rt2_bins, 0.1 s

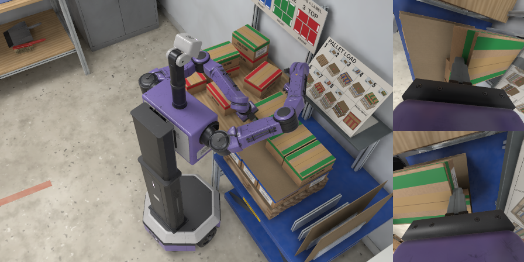R 587 -249 271, -5 2 -100, 97 -25 -6, 0. L 365 -193 263, 47 -12 -88, 85 -22 48, 0. Base. Camera -627 -832 1705, 41 44 -80, 72 -70 -2

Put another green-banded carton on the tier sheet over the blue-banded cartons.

0 128 128 115 128 128 128 255 128 128 114 128 128 128 254 128 128 128
